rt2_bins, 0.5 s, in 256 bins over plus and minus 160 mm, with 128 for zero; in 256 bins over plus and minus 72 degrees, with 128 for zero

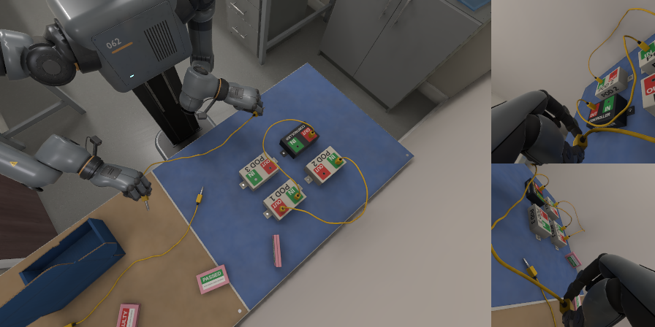R 419 -252 149, 43 -10 -90, 65 72 23, 2, tips 14 33 123, 24 58 125, 6 45 64, -14 43 57. L 395 194 142, 12 45 -89, -74 -55 -38, 2, tips 15 -34 123, 25 -59 124, 6 -45 63, -14 -43 56. Base. Camera 714 -88 800, -27 20 -94, 61 80 -1

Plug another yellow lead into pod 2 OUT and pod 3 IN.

0 138 148 136 131 136 135 255 127 124 130 128 131 130 128 128 127 128 128 127 147 133 137 120 122 134 255 128 128 128 128 128 128 128 128 128 128 128 128 128 128 128
